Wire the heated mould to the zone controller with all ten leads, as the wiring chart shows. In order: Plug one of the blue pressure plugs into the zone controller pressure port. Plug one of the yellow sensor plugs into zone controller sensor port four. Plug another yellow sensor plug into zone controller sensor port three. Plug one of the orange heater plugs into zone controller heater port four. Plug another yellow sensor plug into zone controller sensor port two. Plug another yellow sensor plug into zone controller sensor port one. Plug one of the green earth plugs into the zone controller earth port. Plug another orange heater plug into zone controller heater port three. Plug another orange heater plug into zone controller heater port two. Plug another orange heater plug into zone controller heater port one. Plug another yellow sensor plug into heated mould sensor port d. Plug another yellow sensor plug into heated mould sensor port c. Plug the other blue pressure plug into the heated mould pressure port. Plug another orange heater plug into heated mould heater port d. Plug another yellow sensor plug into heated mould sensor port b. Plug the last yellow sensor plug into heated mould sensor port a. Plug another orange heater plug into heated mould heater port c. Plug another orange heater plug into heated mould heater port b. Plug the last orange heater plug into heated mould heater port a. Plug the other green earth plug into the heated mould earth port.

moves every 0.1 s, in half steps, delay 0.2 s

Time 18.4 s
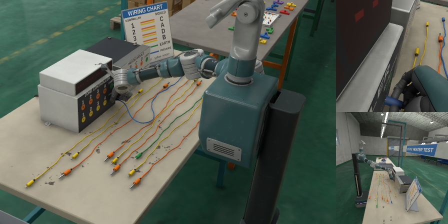C532 R455767691457589514546508588000t514538604i518559607m506545563r490543556l478542551e536691638

R493498502
hold
hold
R496498496t505516491i504482489
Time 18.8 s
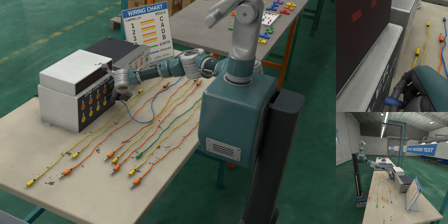C532 R455767691457589514545508589000t514537604i518559607m506545563r490543556l478542551e537691638

R501498493t501506497i501493497
R502498494t499500500i500500501
R504496493t499499500i500501500
R508484488t500498500i500502500
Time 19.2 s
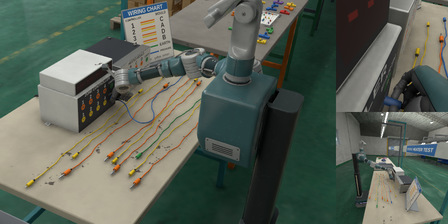C532 R455767691456589514545508589001t515536604i518560608m506545563r490543556l478542551e539690639

R513470479500496500500t500497500i500501499e522478517
R528456450501482501500t500495501i499504499m500500502r500499501l500499501e557466532
R540454415501466501500t501495501m500499506r500497503e584464537
R548472398501458501500t502496501m500500506r500498506l501498505e587476529
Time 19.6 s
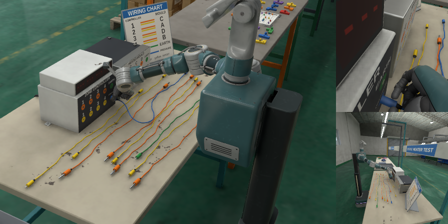C532 R458762686456589511539508592006t514533605i518563608m506545563r490542556l478542551e546686644

R542490390501452501500t503498501i500501500m500500506r500499504l501499503e575486518
R537502386501450501500t502499501m500500505r500500503l501499506e569488513
R537502386501450501500m500499504r500500502
R537500386501450501500m500500503r500500502l500499504
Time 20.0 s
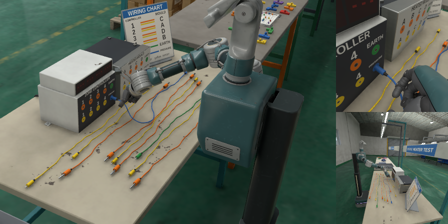C532 R467758664453588498507506600011t517529606i517566607m506544571r490540561l479540555e563681649

R537500386503450503500r500500502l500500502
R537500386503452503500m500500501r500500502l500500501
R537500386501452501500r500500502e534494501
R536500387501452501500r500500502e528492501
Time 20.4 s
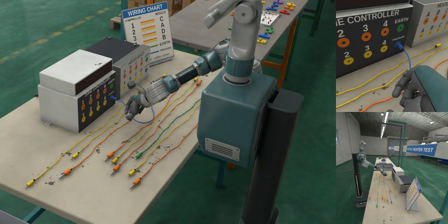C532 R475759639456588483471504596011t517529607i518566608m506544574r490540564l478539559e574681649

R534502389501450501500e523498499
R536504387501450501500e517502499
R536504387501452501500e510506498
R534506389503452503500e501508499
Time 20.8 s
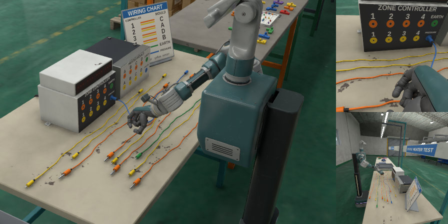C532 R483760615465589470438502579011t517529607i518566608m506543574r490540566l478539559e578681649

R533512390501452501500
R522524402501460501500
R511534421500470503500
R503536449500482500500
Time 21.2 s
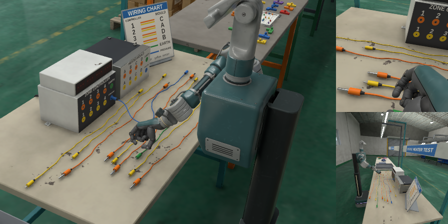C532 R489763592475589462416500554011t517529607i518566608m506543574r490540566l478539559e576684648

R500528473
R499514489
hold
hold
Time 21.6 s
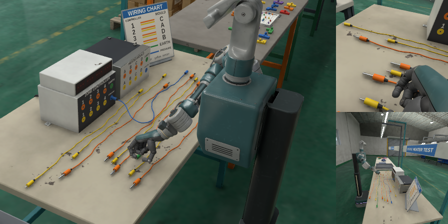C532 R490769585479589460412500547011t517529607i518566608m506543574r490540566l478539559e571689647

hold
hold
R492508491
R485516481500498500500
R480522474e468518493
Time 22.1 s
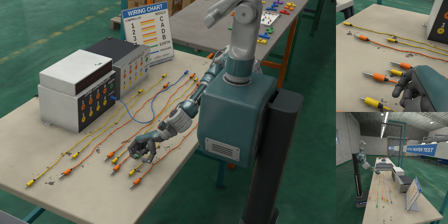C532 R489770584479589460412500547011t517529607i518566608m506543574r490540566l478539559e570690647

R482524476500498500500e468520491
R483526477e472522489
R486528480500498500500e478522489
R492524485e485516492
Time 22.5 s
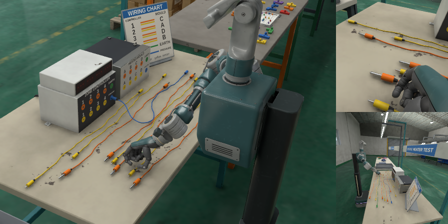C532 R485775580479589459411500546011t517529607i518566608m506543574r490540566l478539559e563695645

R497518492
R501510496
hold
hold
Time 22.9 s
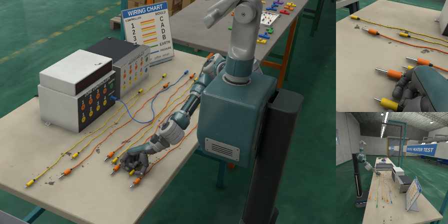C532 R483779578480589459411500545011t517529607i518566608m506543574r490540566l478539559e561698643

hold
hold
R500502497
R500504497t501499500
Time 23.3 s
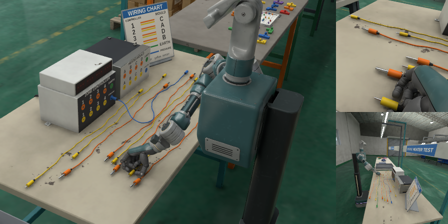C532 R483779578480589459411500545011t517529607i518566608m506543574r490540566l478539559e561698643

hold
hold
hold
Ri500500501
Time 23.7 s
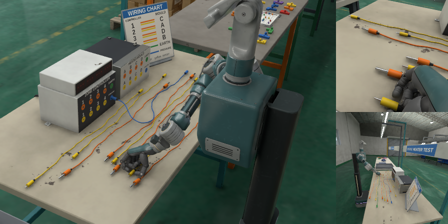C532 R483780578479589459411500545011t518528606i518565607m506543574r490540566l478539559e561698643

Rt499505500i500496501
hold
R503504497i500496500
Ri500495500
hold
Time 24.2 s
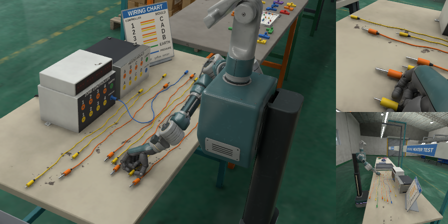C532 R483779578479589459411500545006t517532606i518562608m506543574r490540566l478539559e561698643

Rt500502500i500496500
Rt500503500
Rt500502499i500497499
Rt501508496i502492496m500500497r500500498l501500498
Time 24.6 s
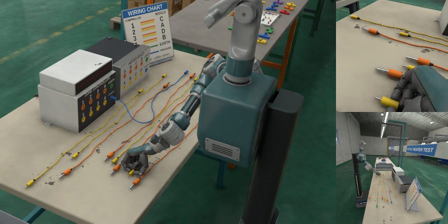C532 R483780578479589459411500545003t518533606i518559607m506543574r490540566l478539559e561698643

Rt502513493i503486493r500500497
R501492499t502514492i503486492m500500497l501500497
R500476500t501514493m500500497r500500497
R497450519501512501500t501513494i503488494m500500497r500500497l501500498
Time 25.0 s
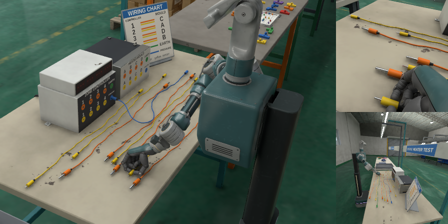C532 R483780578479589459411500545000t518535605i519557607m506543571r490540564l479539558e561698643

R493428547503530500500t500508496i501492496m500500497r500500497l500500498e522460517
R488430577501544499500t500506497i501494497m500500497r500500497l500500498e525456517
R482452602501552499500i502493496m500500497l500500498e528466514
R479474615503554497500t501506497i501494497m500500497r500501497l500501498e522478509
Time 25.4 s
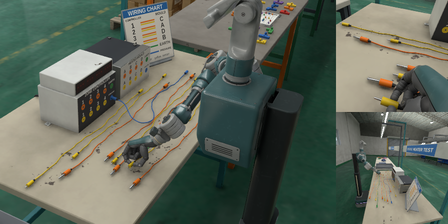C532 R482768585474589463418500558000t518535606i518557608m506543568r490540561l479540555e565690646

R476484618503554497500m500500497l500501498e512484505
R476490618503556497500m500501498e502488504
R476492618504556498500t501507496i501493496r500501499l500501499e495490503
R476492618504554498500m500501499l500501499e489494501
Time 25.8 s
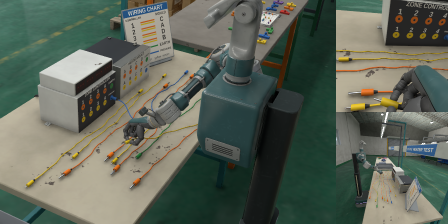C532 R477762611463590477448500585001t517534606i519557608m506544564r490540558l479540552e568687648

R477494619504554498500t501509496i502492496r500501499e482496500
R477494619503556497500t501508496i501493496m500501499r499501499l500501499e473500497
R476492618503556497500t501507497e464502495
R474492616504554498500t501509496i501492496r500502499e456504493
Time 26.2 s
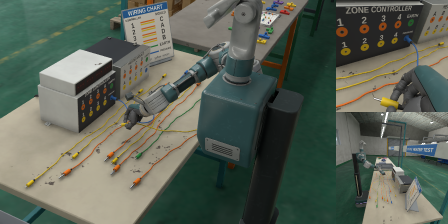C532 R472761638458591495486499599001t518535606i519557607m506545563r490541557l478541551e564686648

R472494616504554498500t501510495i502490495
R467506607504550498500t501512494i502489494
R463522587504544498500t502513493i503488493
R465530557501530499500t502515492i503487492
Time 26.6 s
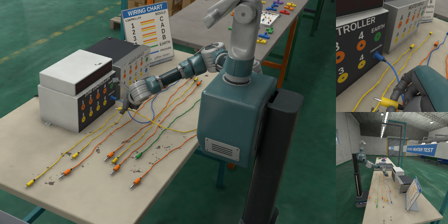C532 R466760664461591513527498596001t517535606i519556607m506545562r490543556l478542551e553688645

R473528530
R485518511t502516492i503486492
R496506502503500500500
R500500497t502511494i502489494
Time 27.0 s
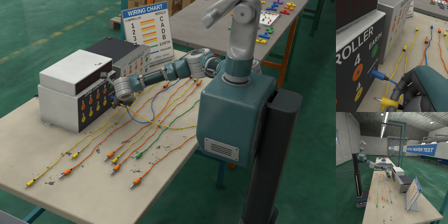C532 R459766676465591520543497590001t517535606i519556607m506545562r490543556l478542551e543692640

Rt501507497i501493496
hold
hold
R494500498500502503500
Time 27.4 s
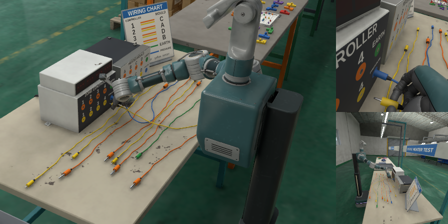C532 R459766676465591521543496590001t517535606i518557608m506545562r490543556l478542551e543693640

R486502501502504504500
R482502503502504504500e478502489
R485502502502504504500
R487498502
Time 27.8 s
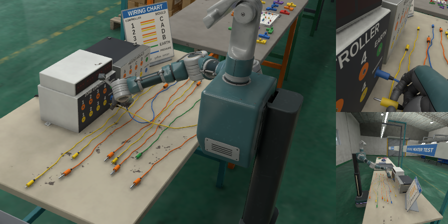C532 R457767677463590522545497589001t517535606i518557608m506545562r490543556l478542551e540693639

R492498503
R492498503
R492498501
R494496500
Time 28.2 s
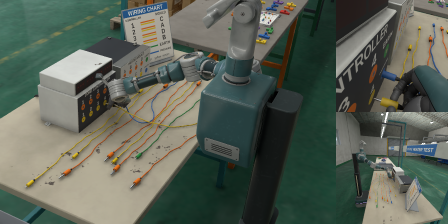C532 R454767678462590523546497589001t517535606i518557608m506545562r490543556l478542551e537694637

Rt503509496i502491496
Rt503510495i502490495
Rt503512494i502488494
R498498496t503514492i502486492
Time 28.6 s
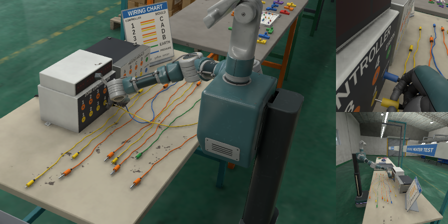C532 R454767678462590523546497588001t517535606i519557608m506545562r490543556l478542551e537694637

R507498493t504516491i503485491
R518498489
R523496489500498497500t502512494i501489493
R522494490498496496500t501507497i501493496
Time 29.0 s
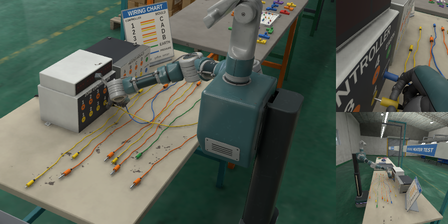C532 R454767677462590523546497589001t518535606i519556608m506545562r490543556l478542551e538694638

R518494492498494496500
R512494495498496496500
R508496497
hold
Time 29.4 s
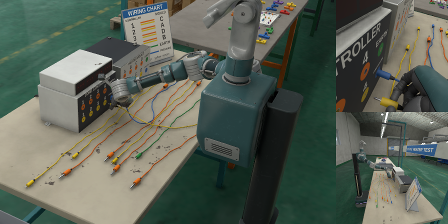C532 R458766676464591521543497590001t518535606i518556608m506545562r490543556l478542551e542692640

hold
hold
R496500499503498505500
R489502501505496510500
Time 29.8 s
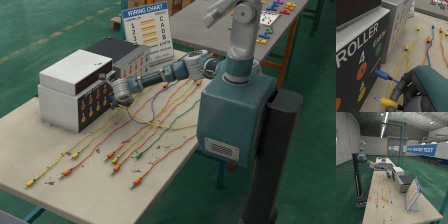C532 R459766676465591520543497590001t518534607i518556608m506545562r490543556l478542551e542692640

R487502502505494512500
R485502502505494512500
R489500504
R490498502e486498495
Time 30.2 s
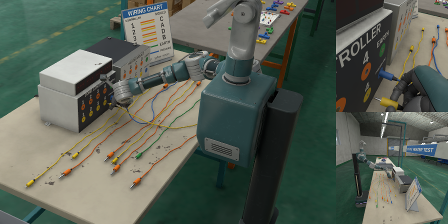C532 R456767677457587522540497591001t518534607i518556608m506545562r490543556l478542551e543694640

R490498502501500501500
R490498502
hold
hold
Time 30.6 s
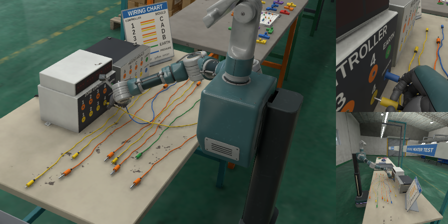C532 R453767678456587523540496592001t518534607i518557608m506545562r490543556l478542551e541694639

hold
hold
R497498497t501509495i502492495
R493498499t501512494i502489494m500500501
R491498498
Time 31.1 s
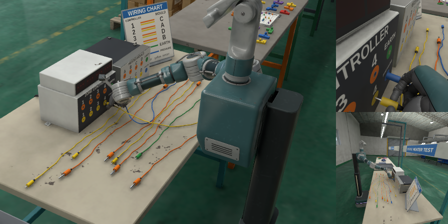C532 R453767678456587523540497592001t518534606i518557608m506545562r490543556l478542551e541694639

R490498496t502514493i503486492
R487498497t503516491i504484490
R484498497t503518489i504482488
R486498495t503520487i505480485
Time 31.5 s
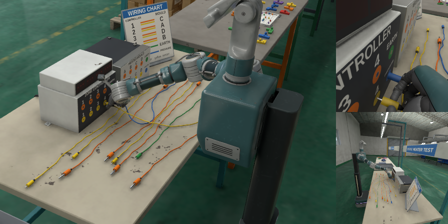C532 R452767679456587523540497591001t518535606i518557608m506545563r490543556l478542551e539694638

R483496495t503522486i505478484
R480496496t504523485i506477482
R479496497
R473496497t504523485i506477483m500500499
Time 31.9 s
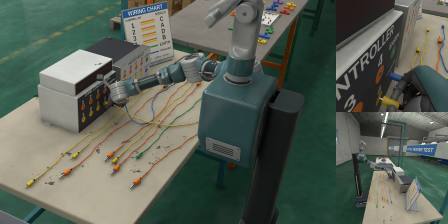C532 R451767679456587523541496591000t517536605i518557608m506545563r490543556l478542551e538695637

R467496501
hold
hold
R490498499
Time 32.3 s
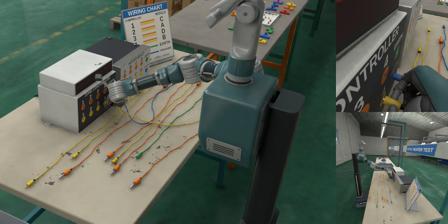C532 R449767679456587523541496591000t516537604i518558608m506545562r490543556l478542551e536695636

R497498503
R497498503
hold
hold
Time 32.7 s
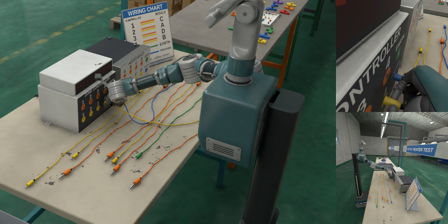C532 R449767679456587523540497591000t516537604i518558608m506545562r490543556l478542551e537695636

R498498496t502512494i503487493
R502498494t500501500i500499500
R505498494t500499500i500501500
R505496494t500498500i500501500
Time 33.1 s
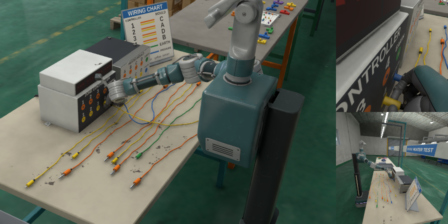C532 R450767679456587523540497592000t517537605i518558608m506545562r490543556l478542551e537695637

R511484491t500498499i500501499
R516468482500496500500t500497500i500501499e521478519
R522456458500480500500t500493502i499506499m500499504r500498504l500498503
R527456433500462497500t500495501m500499506l500499503
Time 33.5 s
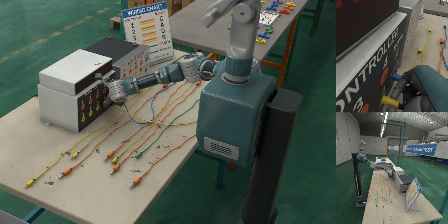C532 R451765678455587522540497592004t517534604i518561609m506545562r490543556l478542551e541692639

R523474416500450497500t501497501i500504500r500498507l501497504
R514490408499446499500m500500506r500500504l501499505
R503502406499444499500m500500506r500500504l500500503e535488512
R492502407499444499500m500499505l500500503
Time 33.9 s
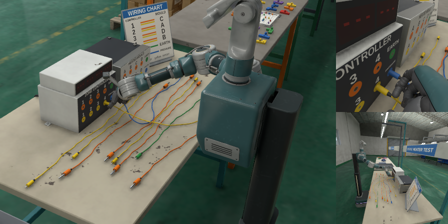C532 R455758664452587509512496599011t517529606i517566608m506544568r490541561l478540555e554687645

R482500409499444499500r500500502
R478500411499446499500
R473502412500446497500m500500501r500499502l501500501e487492499
R468502413500444497500e476490497
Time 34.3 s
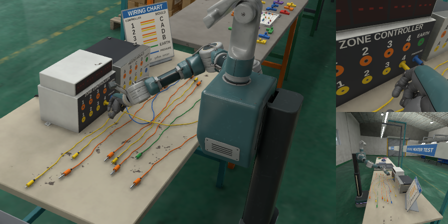C532 R453759644454588489471497596011t517529606i518566608m506543574r490541564l478539558e557686646

R462502416499444499500l500500501e470490495
R456506420499446499500e455492490
R446510425499446499500e437486484
R439514433499446499500
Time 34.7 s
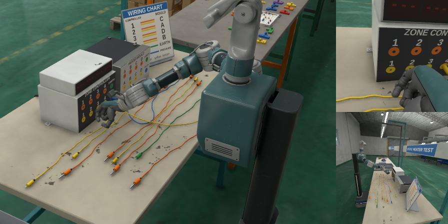C532 R446760625464589471435498576011t517529606i518566608m506543574r490540566l479539559e549684645

R446524444499454499500
R458534454499464499500
R475534467500478500500
R488524481
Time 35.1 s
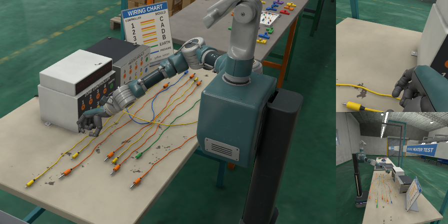C532 R434765611479589460412500547011t517529606i518566608m506543574r490540566l478539559e533680639

R499516489
hold
hold
hold
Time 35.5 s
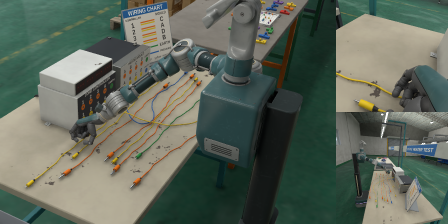C532 R431769608481589458409500541011t517529606i518566608m506543574r490540566l478539559e530682637

R496506486
R491514474
R488518465500498500500
R488520465
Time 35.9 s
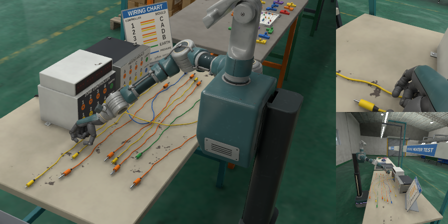C532 R430770606481589459409500542011t517529606i518566608m506543574r490540566l478539559e529684636

R490524469501498501500
R493526472
R495522482
R498516490
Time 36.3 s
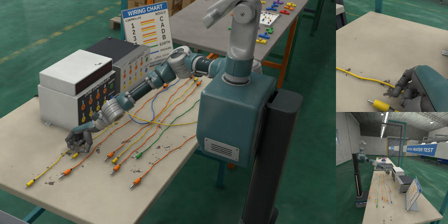C532 R428776600482589459408500540011t517529606i518566608m506543574r490540566l478539559e526690632

R500508494500500500500
hold
Rt500499500i499500500
hold
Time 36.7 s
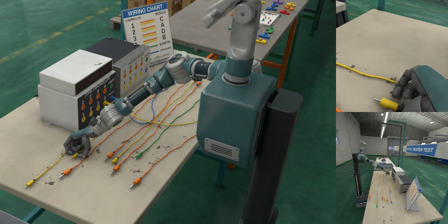C532 R427778598482589458408500540011t517529606i518566608m506543574r490540566l478539559e525692631

Rt500502500i500497500
Rt500505500i500495500
hold
Ri501495500
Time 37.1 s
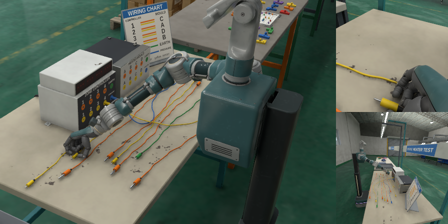C532 R427778598482589458408500540010t518529606i518565607m506543574r490540566l478539559e525692630

Ri501496500
Rt500502500i501496500
Rt500503500i500496500
Rt500501499i500498499
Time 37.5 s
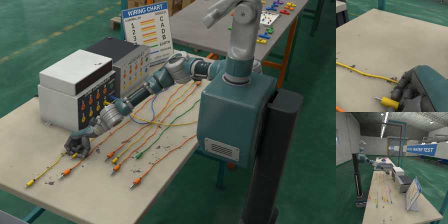C532 R427778598482589458408500540004t518532606i519559607m506543574r490540566l478539559e525692630

Rt500508496i501493496m500500497r500500498l501500498
Rt501514493i502487493r500500497
R504498498t502515492i503486492m500500497l501500497
R503484500t501515492m500500497r500500497
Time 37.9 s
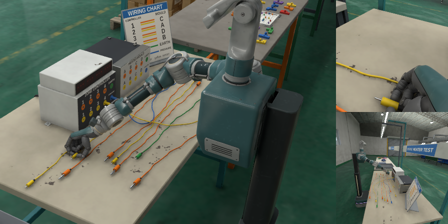C532 R427779598482589458408500540001t518534606i519557607m506543573r490540565l479539558e525692630

R503466503500502500500i499486492m500500497r500500497l500500498e501472511
R509444511501518499500t502511495i502490495m500500497l500500498e524476524
R518432524501534499500t501507497i501494497m500500497r500500497l500501498e540490530
R528442544503544500500i500493496m500500497l500501498e550498531
